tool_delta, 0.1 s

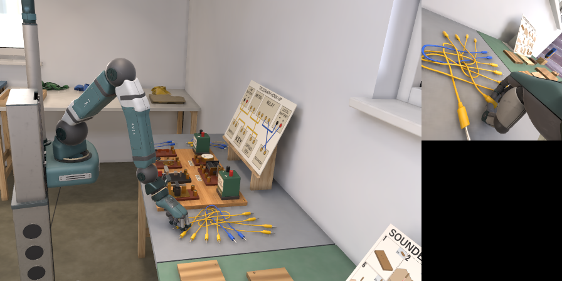R -57 759 1175, 14 98 12, 78 -3 -63, 3, tips 18 33 106, 18 58 108, 6 44 68. Base. Camera 755, 2 33 94, 100 -7 0

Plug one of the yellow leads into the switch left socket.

R497507500502486482499t499500500i500498500m500500501 B500500500
